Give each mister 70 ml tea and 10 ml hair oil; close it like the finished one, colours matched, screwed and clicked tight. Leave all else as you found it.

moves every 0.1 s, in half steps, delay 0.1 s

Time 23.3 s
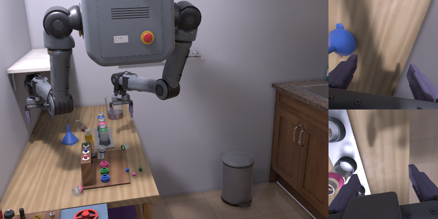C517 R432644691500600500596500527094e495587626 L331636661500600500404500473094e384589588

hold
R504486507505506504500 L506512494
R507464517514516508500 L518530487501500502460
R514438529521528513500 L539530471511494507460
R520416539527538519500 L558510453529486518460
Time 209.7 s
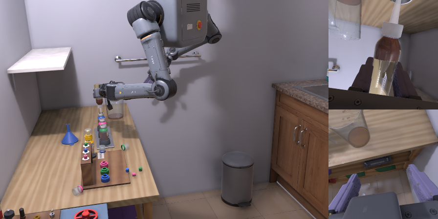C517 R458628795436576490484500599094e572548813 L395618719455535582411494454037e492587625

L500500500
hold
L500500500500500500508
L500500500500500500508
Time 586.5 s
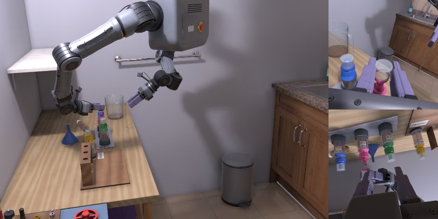C517 R445619671420558483520500402044e493571757 L407624685570524568570500428029e395543595

L503540501
L500536500499500503500
L500528500
L500520500
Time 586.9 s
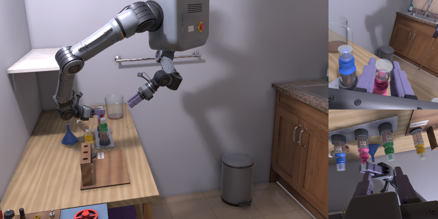C517 R445619671420558483520500402044e493571757 L407633684570525567569500428029e396548600

L500516500
L499520498497500502500
L501518502497500502500
L502524499496500505500
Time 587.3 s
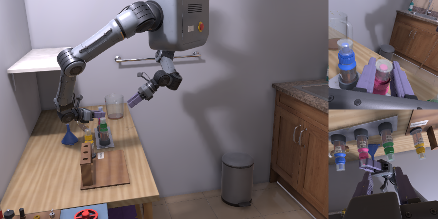C517 R445619671420558483520500402044e493571757 L407635685570524567569500428029e396550602

hold
hold
hold
hold
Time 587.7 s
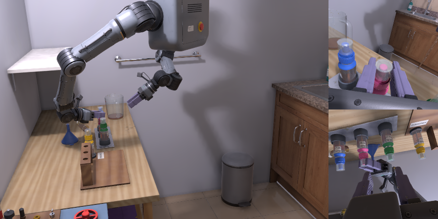C517 R445619671420558483520500402044e493571757 L407635685571524566569500427029e396550603

hold
hold
hold
hold
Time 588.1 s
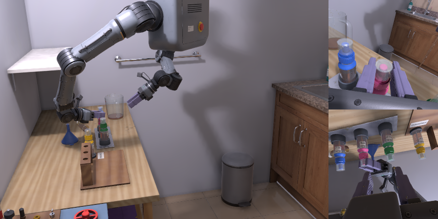C517 R445619671420558483520500402044e493571757 L407635685571524566569500427029e396550603

hold
hold
L502512499499498503500
L502500499501498502500
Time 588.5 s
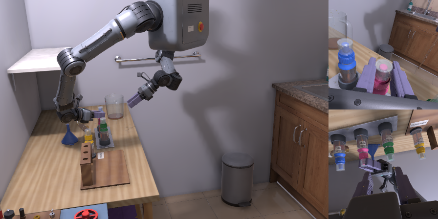C517 R445619671420558483520500402044e493571757 L407635685571524566569500427029e396550603

L503490501501498502500
L501484502
L498486501
hold
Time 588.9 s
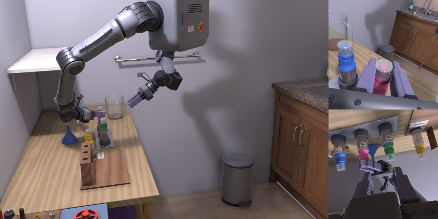C517 R445619671420558483520500402044e493571757 L407634685570525567569500428029e396548601

hold
hold
hold
hold
